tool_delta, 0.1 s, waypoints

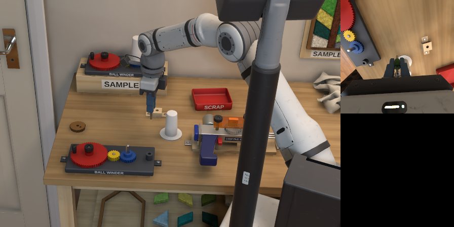R -19 997 1461, 0 100 0, 23 0 97, 14. Camera 1111, 2 57 82, 100 -4 0

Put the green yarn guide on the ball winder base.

R494429500501500501486
